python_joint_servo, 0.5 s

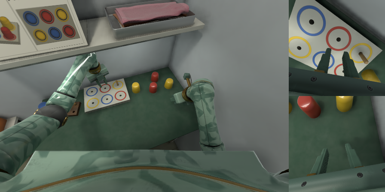R joints 7 6 -10 123 53 -123 37, 420 -180 101, 39 15 -91, 35 -94 0, 40. L joints 42 20 -24 78 80 -134 107, 529 260 92, 1 0 -100, 63 -77 1, 28. Torso joints 384. Base. Head 0 58. Camera 120 0 606, 53 0 -85, 0 -100 0
right.servo_j([0.117, 0.099, -0.172, 2.152, 0.923, -2.154, 0.650])
right.gripper.move(0.040)
left.servo_j([0.739, 0.346, -0.421, 1.363, 1.402, -2.336, 1.875])
left.gripper.move(0.028)
torso.move(0.384)
base.move(0.000, 0.000, 0.000)
head.move(0.001, 1.012)

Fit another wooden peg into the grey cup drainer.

right.servo_j([0.117, 0.098, -0.173, 2.152, 0.922, -2.154, 0.651])
left.servo_j([0.564, 0.560, -0.306, 1.561, 1.547, -2.362, 1.834])
